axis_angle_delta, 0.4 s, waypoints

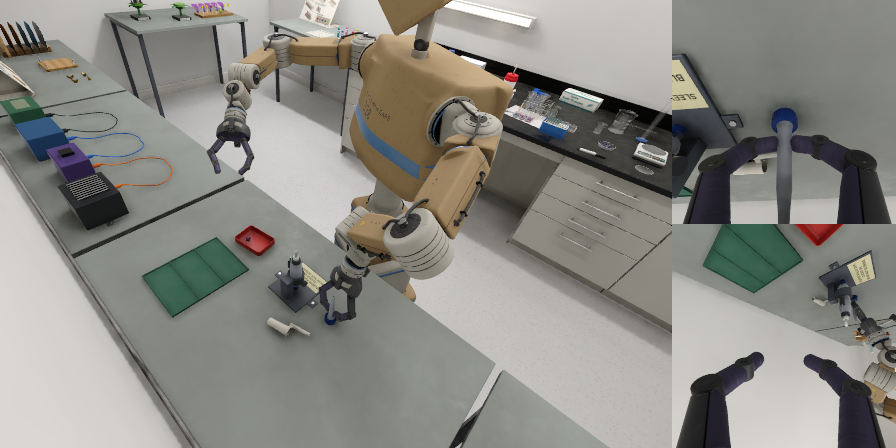R 503 -42 279, 26 83 -50, -95 30 0, 46, tips 0 -32 146, 0 31 146. L 319 323 34, 34 15 -93, -41 91 -1, 9, tips 0 14 130, 0 -12 131. Base. Camera 540 752 808, -31 -66 -68, -93 35 9

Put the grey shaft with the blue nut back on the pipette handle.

right position: 0.0 0.0 0.0; rotation: 0.93 0.36 -0.09 0.1; gripper: 4.6; thumb: 0.0 0.0 -0.1; index: 0.0 -0.1 0.0
left position: 0.1 -0.2 8.2; rotation: 0.00 0.02 1.00 17.0; gripper: 0.0; thumb: 0.0 -1.4 -0.9; index: 0.0 2.4 -1.7
base: 0.0 0.0 0.0
